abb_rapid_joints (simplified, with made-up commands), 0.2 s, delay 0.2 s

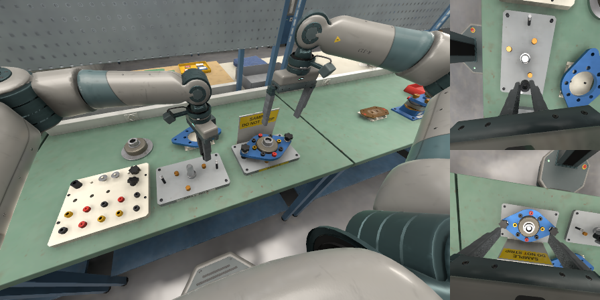R joints 115 65 -99 116 -75 97 -129, 500 -378 195, 0 0 -100, 0 100 0, 128. L joints 99 7 -94 103 98 -85 20, 501 -78 97, -1 1 -100, 97 25 0, 25. Torso joints 675. Base. Camera 130 -28 529, 63 -22 -74, -33 -95 0
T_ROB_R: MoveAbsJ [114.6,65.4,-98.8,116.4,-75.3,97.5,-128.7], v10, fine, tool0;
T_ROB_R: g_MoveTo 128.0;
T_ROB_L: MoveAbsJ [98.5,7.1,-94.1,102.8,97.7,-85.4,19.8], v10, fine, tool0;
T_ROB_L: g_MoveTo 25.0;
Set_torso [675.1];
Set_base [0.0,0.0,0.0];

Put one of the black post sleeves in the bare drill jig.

T_ROB_R: MoveAbsJ [114.7,65.3,-98.8,116.5,-75.2,97.5,-128.6], v10, fine, tool0;
T_ROB_L: MoveAbsJ [97.2,2.1,-94.3,99.6,96.4,-84.7,21.7], v100, fine, tool0;
T_ROB_L: g_MoveTo 0.4;
Set_base [0.0,-0.1,0.0];
